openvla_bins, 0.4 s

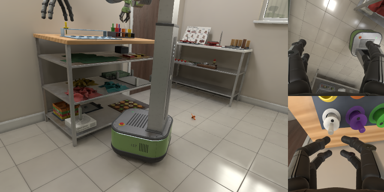R -223 -831 2008, -28 77 58, -79 16 -59, 23, tips 18 -19 147, 18 20 147, -18 18 146, -18 -18 146. L -413 -381 880, -7 94 34, 29 -31 91, 126, tips 18 74 147, 18 -74 147, -18 -74 147, -18 74 147. Base. Camera 962, 7 -94 -34

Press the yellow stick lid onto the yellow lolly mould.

88 141 72 129 110 122 46 128 128 128 128 128 128 128 129 128 128 128 128 128 128 128 128 128 128 255 128 128 128 128 128 128 128 128 128 128 128 128 128 128 128
